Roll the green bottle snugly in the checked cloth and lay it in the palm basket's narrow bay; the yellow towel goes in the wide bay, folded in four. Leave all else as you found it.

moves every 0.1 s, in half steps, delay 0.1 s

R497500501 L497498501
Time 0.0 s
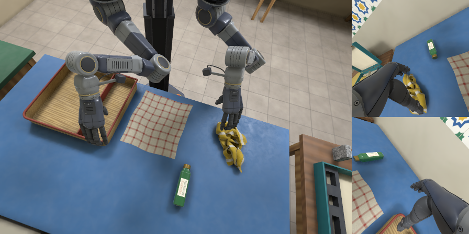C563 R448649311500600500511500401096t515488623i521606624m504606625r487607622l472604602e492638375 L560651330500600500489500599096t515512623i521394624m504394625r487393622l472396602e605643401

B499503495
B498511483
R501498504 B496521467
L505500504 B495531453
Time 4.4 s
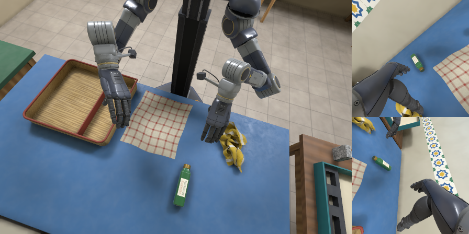C563 R461629316470583452572487432096t515488623i521606624m504606625r487607622l472604602e437649397 L545651317500600500529500596096t515512623i521394624m504394625r487393622l472396602e615643365

R491570543527478497500e432482552
R487574548528482493500e438482554
R483572551527486491500e446482555
R482566555528488489500e453482553
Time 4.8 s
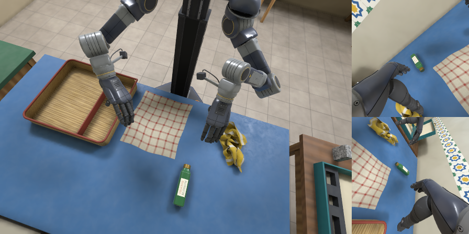C563 R459646325479592466582498443096t515488623i521606624m504606625r487607622l472604602e422645409 L545651317500600500529500596096t515512623i521394624m504394625r487393622l472396602e615643365

R482562555526492488500e461484550
R483556553526496486500e465484549
R483548551524498485500e475486540
R485540548520500486500e480488537
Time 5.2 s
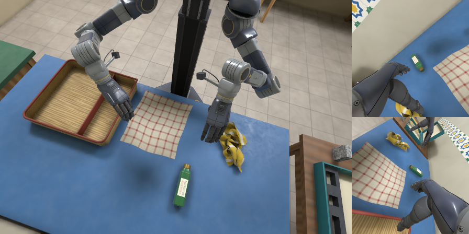C563 R456660338489598485585501447096t515488623i521606624m504606625r487607622l472604602e413641421 L545651317500600500529500596096t515512623i521394624m504394625r487393622l472396602e615643365

R489534541517502489500e481488534
R491526535514502490500e487490525
R492520527512502491500e491494520
R495514519508502495500e493494512
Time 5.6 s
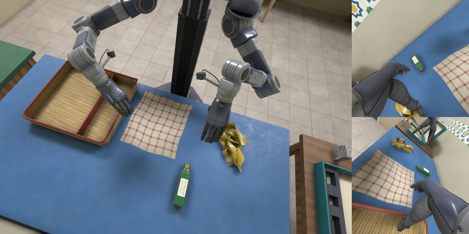C563 R453667347498600497584500446096t515488623i521606624m504606625r487607622l472604602e408639429 L545651317500600500529500596096t515512623i521394624m504394625r487393622l472396602e615643365

R498506512e498498506
R500500506501500498500e499498502
hold
hold
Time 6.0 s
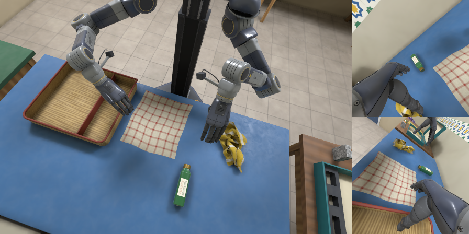C563 R453669349500600500584500446096t515488623i521606624m504606625r487607622l472604602e407638431 L545651317500600500529500596096t515512623i521394624m504394625r487393622l472396602e615643365

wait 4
R501498503
hold
hold
L505506504496502501500
L511512506489504502500
L518522509482506504500
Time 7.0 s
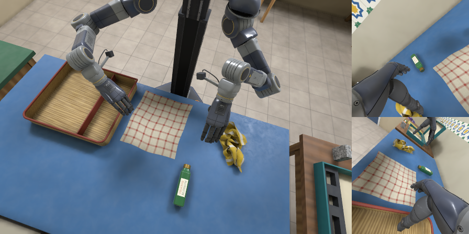C563 R453668349500600500584500446096t515488623i521606624m504606625r487607622l472604602e407638431 L546652317500600499530501596096t515512623i521394624m504394625r487393622l472396602e615644366

L523532513475508506500
L527538514472510507500
L527538514469510508500
L527538514469510508500e505568632
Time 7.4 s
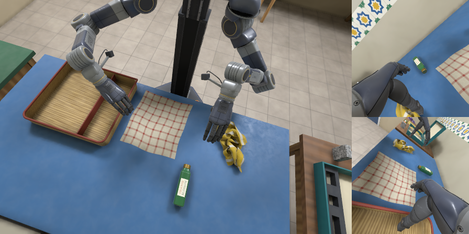C563 R453668349500600500584500446096t515488623i521606624m504606625r487607622l472604602e407638431 L550659318496598481535519592096t515512623i521394624m504394625r487393622l472396602e620656382

L527540514469512508500e494558638
L526538511470510506500e484544637
L524530509470508506500e492518616
L519522505477506504500e534476570
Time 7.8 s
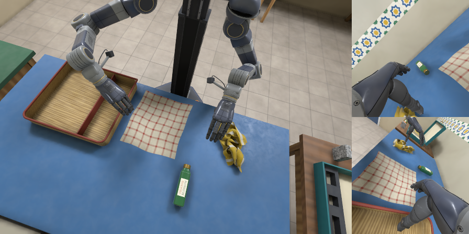C563 R453668349500600500584500446096t515488623i521606624m504606625r487607622l472604602e407638431 L555667320488591459540542581096t515512623i521394624m504394625r487393622l472396602e619670413

L515518505488504504500e565444526
L509510505e549456505
L503504503e517484500
L501500503500500500500e503498499
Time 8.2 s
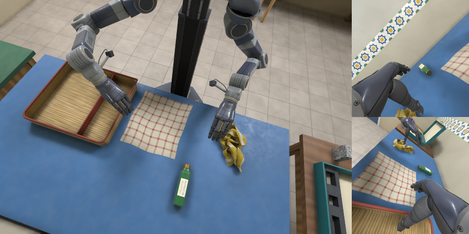C563 R453668349500600500584500446096t515488623i521606624m504606625r487607622l472604602e407638431 L558671321484585450542552574096t515512623i521394624m504394625r487393622l472396602e628662423

Le501500498
hold
hold
hold
Le490510503
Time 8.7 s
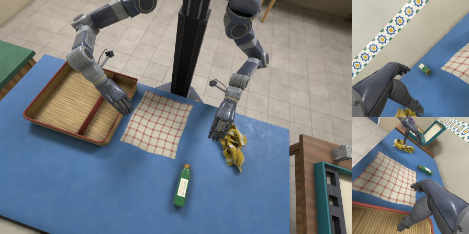C563 R453668349500600500584500446096t515488623i521606624m504606625r487607622l472604602e407638431 L558671321484585450542552574096t515512623i521394624m504394625r487393622l472396602e628662423

Le483516505
L499498502
hold
hold
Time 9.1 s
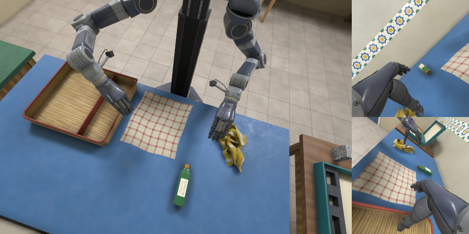C563 R453668349500600500584500446096t515488623i521606624m504606625r487607622l472604602e407638431 L558671321484585450542552574096t515512623i521394624m504394625r487393622l472396602e626664423

hold
L500500500
L501502498503500503500
L504506495508498507500
L506512489513494511500
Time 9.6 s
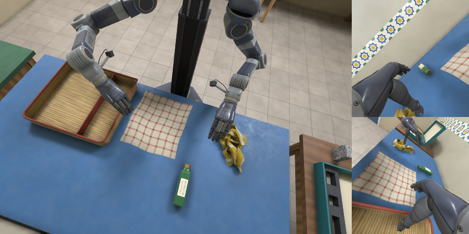C563 R453668349500600500584500446096t515488623i521606624m504606625r487607622l472604602e407638431 L558672320483586451541551575096t515512623i521394624m504394625r487393622l472396602e626664423

L505514485518492515500
L505516481522492521500
L504516476527492525500
L501516473533492527500e497498454
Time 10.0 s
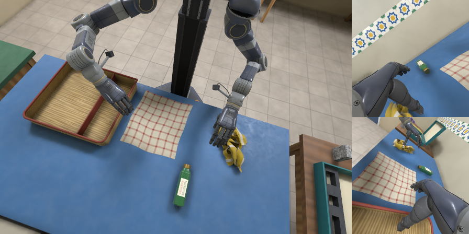C563 R453668349500600500584500446096t515488623i521606624m504606625r487607622l472604602e407638431 L559675317473589464530544585096t515512623i521394624m504394625r487393622l472396602e626664418

L498516470533494525500e493500449
L495520466531502515500e494494440
L496524464525512503500e497488433
L495526462517524489500e495482426
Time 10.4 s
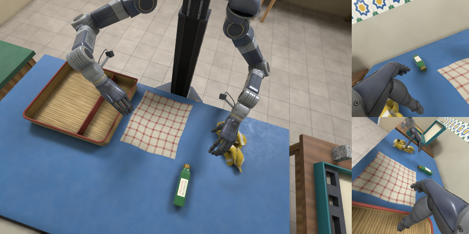C563 R453668349500600500584500446096t515488623i521606624m504606625r487607622l472604602e407638431 L558680310460591486524525594096t515512623i521394624m504394625r487393622l472396602e626663407

L490524458507536481500e490476417
L484516456499544478500e484472415
L478506456494548476500e478470415
L471498457487552476500e472468420
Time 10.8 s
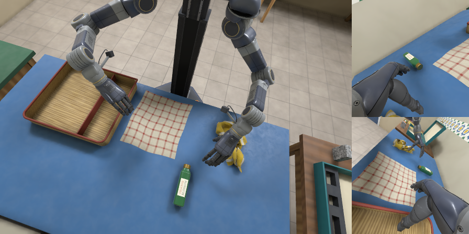C563 R453668349500600500584500446096t515488623i521606624m504606625r487607622l472604602e407638431 L556685301472596501553515584096t515512623i521394624m504394625r487393622l472396602e624658389

L466492458484554479500e466466424
L461484460481554482500e460466428
L456480463478552485500
L457478465473552486500
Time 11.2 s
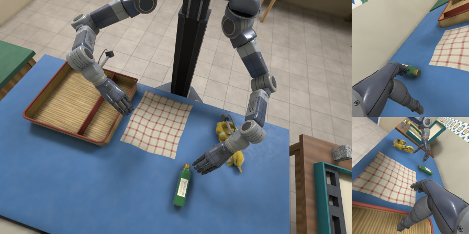C563 R453668349500600500584500446096t515488623i521606624m504606625r487607622l472604602e407638431 L548683291487599497584513553096t515512623i521394624m504394625r487393622l472396602e616650372

L460478469471550487500
L463480472472546488500
L465482472472544488500
L468482476472540488500
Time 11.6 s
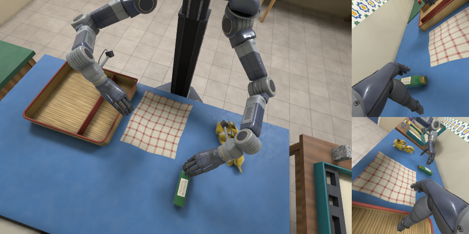C563 R453668349500600500584500446096t515488623i521606624m504606625r487607622l472604602e407638431 L539678283493598481598510515096t515512623i521394624m504394625r487393622l472396602e608643360

L471482481476536491500
L474484484477532494500
L475484487481526495500
L480486491485522495500
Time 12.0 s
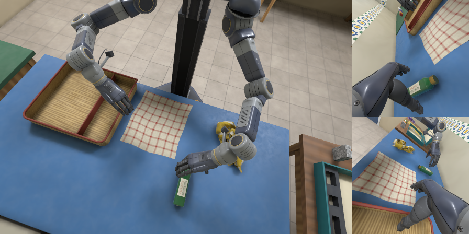C563 R453668349500600500584500446096t515488623i521606624m504606625r487607622l472604602e407638431 L532675277492593465599504487096t515512623i521394624m504394625r487393622l472396602e600639355

L484488492489518496500
L489492496492510499500
L496496501496504501500
L499498502498502499500
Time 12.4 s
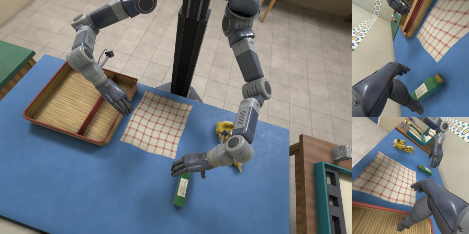C563 R453669349500600500584500446096t515488623i521606624m504606625r487607622l472604602e407638431 L529673275490591459597500476096t515512623i521394624m504394625r487393622l472396602e596636352

L501498503
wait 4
L501498504
hold
hold
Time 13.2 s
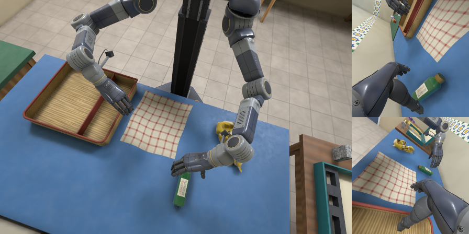C563 R453668349500600500584500446096t515488623i521606624m504606625r487607622l472604602e407638431 L529672275490591459597500476096t515512623i521394624m504394625r487393622l472396602e596636352

L500508500t500499500i500501500m500502500r500502500l500501501
L499522497t500490501i500510501m500510500r500510500l500507504
L496540492t500488501i500513501m500512500r500512500l500508504
L496552488t500486501i500513501m500512500r500512500l501508504
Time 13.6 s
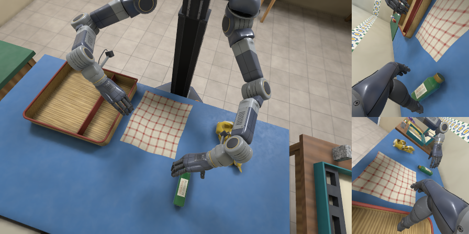C563 R453668349500600500584500446096t515488623i521606624m504606625r487607622l472604602e407638431 L529675275490591459597500476096t515509624i521398625m504397625r488397622l472398604e596637352

L496554488t500488500i500511500m500512500r500512500l501508503e475508497
L495552490499502502500t500490500i500504500m500502500r500506500e474504497
L496546492t500498500m500502500l499500500
L498540495500500500500t500494500i500503500m500503500r500502500l500503501
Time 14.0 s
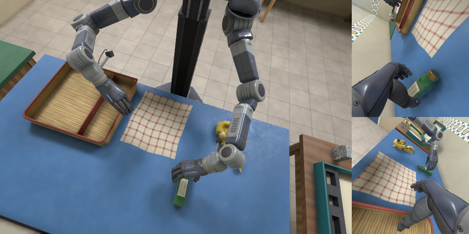C563 R453668349500600500584500446096t515488623i521606624m504606625r487607622l472604602e407638431 L527687272489591459597500475065t515492624i521413626m504412625r488412622l473409608e591639352

L498536495t501482499i500510500m500507500
L498534495t500498500i500501500m500501500
L499524497t500507500i500498500m500501500
L500514500t499511500m500499500
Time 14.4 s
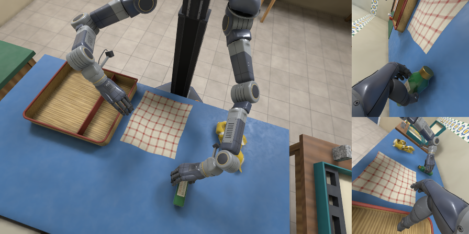C563 R453668349500600500584500446096t515488623i521606624m504606625r487607622l472604602e407638431 L527696270489591460597500475050t516482624i521419626m504415625r488414622l473412609e585641352

L501506503t500505500
hold
hold
L501498503
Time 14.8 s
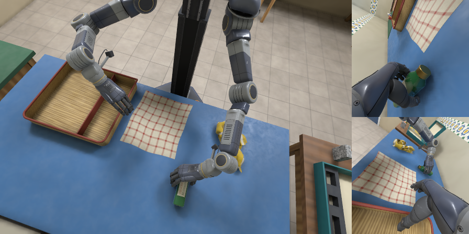C563 R453668349500600500584500446096t515488623i521606624m504606625r487607622l472604602e407638431 L527698270489591459597500475062t515492624i521415626m504415625r488414622l473412609e584641352

hold
Lt500497500i500503500m500503500r500503500l500503500
Lt500488500i500511500m500512500r500512500l500511500
Li500511500m500512500r500512500l500511500
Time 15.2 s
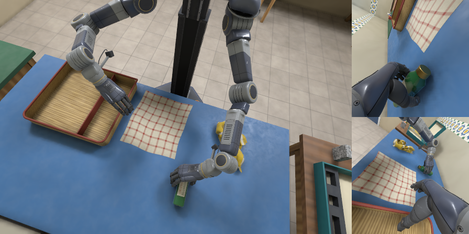C563 R453668349500600500584500446096t515488623i521606624m504606625r487607622l472604602e407638431 L526698270489591459597500475061t515491625i521416626m504415625r488415622l473413609e584641352

Lt500489500i500511500m500512500r500512500l500510500
Lt500502500m500501500r500505500l500504500
Lt501488498i500506499m500502499r500502500l500504500
Lt502471493i500512497m500505498r500503499
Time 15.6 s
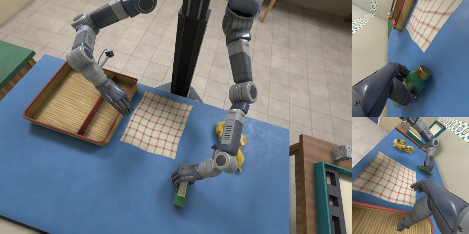C563 R453668349500600500584500446096t515488623i521606624m504606625r487607622l472604602e407638431 L526698270489591459597500475043t515484625i521427626m504426626r487427622l473426610e584641352

Lt503459486i499518495m500510497r500505499
Li499519494
Lt503460486i499523493m500514496l500504500
Lt502462486
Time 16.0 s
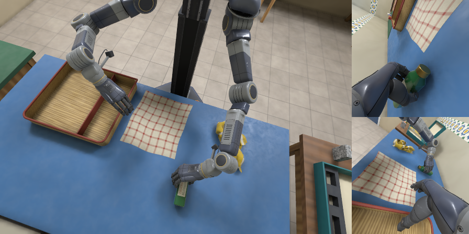C563 R453668349500600500584500446096t515488623i521606624m504606625r487607622l472604602e407638431 L527698270489591459597500475040t516480624i521426626m504426625r487427622l473428609e584641352

Lt502464487i500523494m501513496
Lt501466489i500521495m501512497
Rt500503501i500497501m500497500r500497500l500498501 L501496503t500470491i500519495m501511497r501505499
R502500501t500511501i500489501m500488500r500488500l500491504 L502484505t500471492i500518496
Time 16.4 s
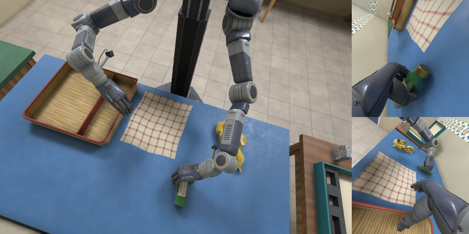C563 R453668349500600500584500446096t515488623i521606624m504606625r487607622l472604602e407638431 L526698270489591459597500475040t517481624i521426626m504426625r487427622l473432610e584641352

R503502497500498500500t500512501i500489501m500488500r500488500 L504466508t499473492i500517496m501510497r501504499
R505504491t500512500i500489500m500488500r500489500 L500448513500496500500t499474493
R504504489500498500500t500511500i500489500m500488500r500488500l501492503 L497434520498492499500i499516497
R505504487500496500500t500511500i500489500m500488500r500488500l501488503 L493446531498484499500e546504513
